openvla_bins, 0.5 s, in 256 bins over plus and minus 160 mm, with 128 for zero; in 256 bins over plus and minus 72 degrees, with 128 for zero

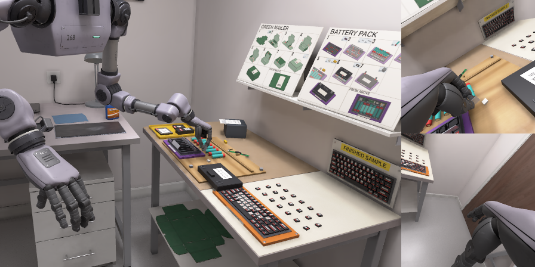R -275 155 676, -6 95 32, 92 17 -34, 96, tips 15 -12 123, 26 105 124, 5 106 125, -16 106 122, -40 102 103. L 14 55 1477, 5 97 22, -92 13 -37, 0, tips 15 -42 124, 21 -53 125, 5 -52 125, -12 -43 56, -28 -40 50. Base. Camera 593, 6 -95 -32

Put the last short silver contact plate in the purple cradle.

128 128 128 128 128 128 255 128 128 128 128 128 128 128 128 128 128 128 128 128 128 128 56 120 157 121 130 127 0 128 128 128 128 128 128 128 128 128 128 128 128 128 128 128 128 128 128
